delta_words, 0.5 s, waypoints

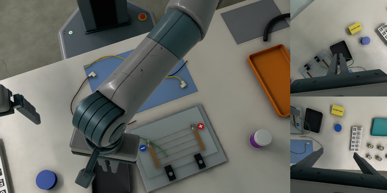R -316 673 172, 0 100 0, -97 0 -25, 128. L -76 721 87, -3 99 -17, -99 0 17, 9. Camera 866, 1 94 34, 100 -1 0

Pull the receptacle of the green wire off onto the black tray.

R right 0 L left 14 down 90 near 11 tipnear 1 close 9
